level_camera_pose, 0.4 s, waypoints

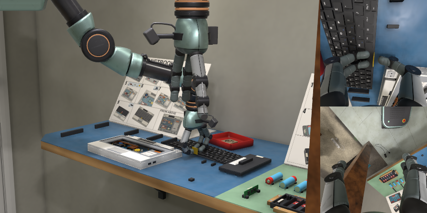R 54 163 828, 0 100 0, -21 0 98, 126, tips 0 -75 146, 12 74 147, -12 74 147. L 111 455 1453, 2 100 8, -71 7 -70, 17, tips 0 18 130, 12 -16 130, -12 -16 130. Base. Camera 467, 0 20 98, 100 0 0
R514541457500600500479500598126t500500500i500500500m500500500 L528614613502600508429507430017t500500500i500500500m500500500 B500500500

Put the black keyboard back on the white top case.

L528614613502600508429507430002t500494500i500509500m500509500
